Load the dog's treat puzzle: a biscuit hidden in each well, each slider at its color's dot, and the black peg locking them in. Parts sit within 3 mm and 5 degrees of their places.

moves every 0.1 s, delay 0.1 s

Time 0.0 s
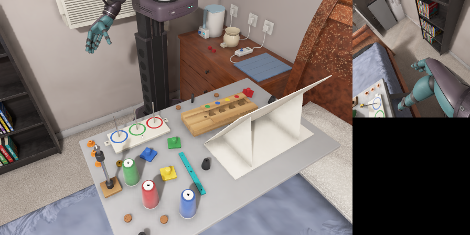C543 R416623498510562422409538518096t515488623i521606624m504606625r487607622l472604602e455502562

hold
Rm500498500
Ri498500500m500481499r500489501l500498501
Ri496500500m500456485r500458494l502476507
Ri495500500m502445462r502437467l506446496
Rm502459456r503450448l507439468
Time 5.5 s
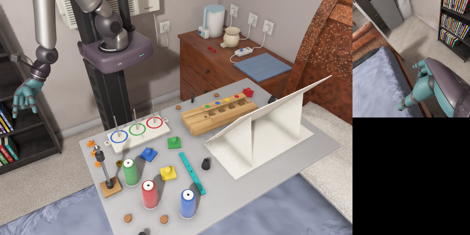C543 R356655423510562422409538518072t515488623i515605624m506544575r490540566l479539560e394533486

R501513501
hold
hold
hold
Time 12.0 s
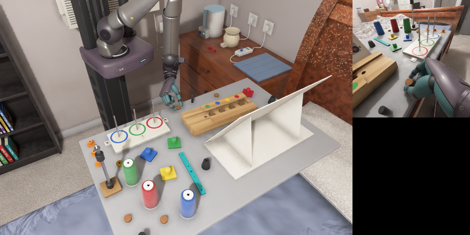C543 R501684467549574454431500427010t517529625i515565626m506543574r490540566l478539559e496562496

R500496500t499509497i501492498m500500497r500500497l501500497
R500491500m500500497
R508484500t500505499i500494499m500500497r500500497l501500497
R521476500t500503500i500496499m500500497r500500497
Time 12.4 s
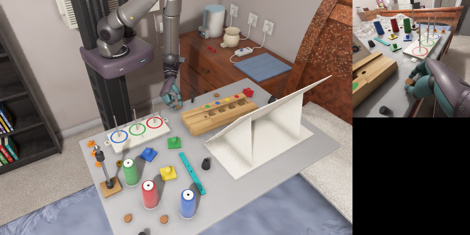C543 R502682467548575454431500427008t516531624i515564625m506543571r490540563l479539556e494560496

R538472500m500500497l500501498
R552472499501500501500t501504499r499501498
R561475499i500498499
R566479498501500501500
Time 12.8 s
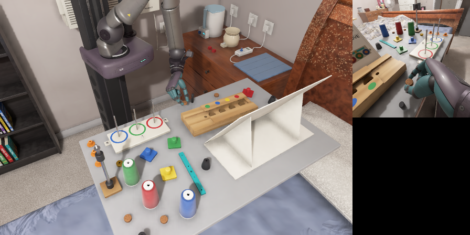C543 R513674467548575454431500427008t516531624i515564625m506543568r490541561l479540555e488553496

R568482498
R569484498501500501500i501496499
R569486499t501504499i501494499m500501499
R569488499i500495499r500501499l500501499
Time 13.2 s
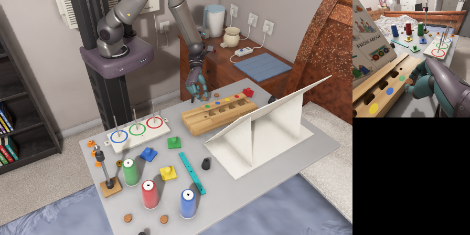C543 R536669466546576455431500428008t516531624i515565625m506543568r490541560l479540554e490555496

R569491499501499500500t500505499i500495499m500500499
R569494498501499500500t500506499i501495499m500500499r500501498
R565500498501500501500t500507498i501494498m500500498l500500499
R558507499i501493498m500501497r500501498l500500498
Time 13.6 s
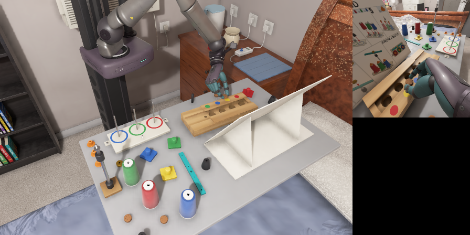C543 R558666465546577456431500427008t516532624i515564625m506544567r490542559l478541553e497564495

R544514499r500501498
R526517500t501507498i501493498m500501498r500501498l500501499
R511515500500499499500l500501499
Rt501506499i501494499m500500499
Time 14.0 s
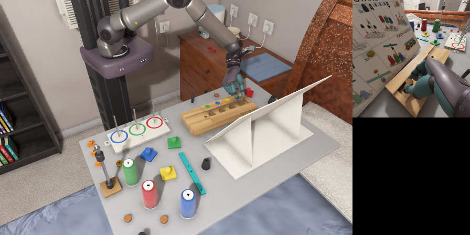C543 R572670465545578456431499428007t516532624i515563625m506545564r490543557l478542552e503574496

Rt500503500i500497500m500499501r500500501l501500501
Rm500499503r500499502l501499502
Rt500503499r500499503l501499503
Rm500500503r500499502
